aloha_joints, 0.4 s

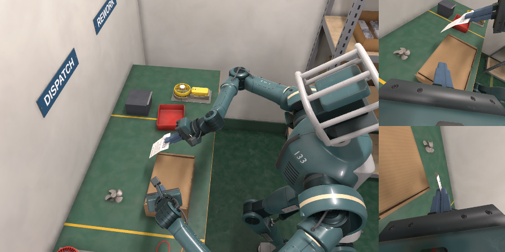R joints 82 40 -84 117 -149 77 -11, 561 -115 190, 83 6 -56, 56 -1 83, 0. L joints 68 45 -66 92 -75 50 -38, 558 86 159, 27 -77 -57, -94 -33 0, 0. Torso joints 327. Base. Camera 389 685 1120, 8 -69 -72, -99 -11 0
[1.185, 0.781, -1.155, 1.599, -1.314, 0.878, -0.655, 0.00, 1.430, 0.702, -1.461, 2.036, -2.596, 1.342, -0.191, 0.00, 0.327, 0.000, 0.000, 0.000]

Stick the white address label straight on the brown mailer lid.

[1.185, 0.781, -1.155, 1.599, -1.313, 0.879, -0.655, 0.00, 1.429, 0.440, -1.478, 2.005, -2.648, 1.540, -0.071, 0.00, 0.327, 0.000, 0.000, 0.000]
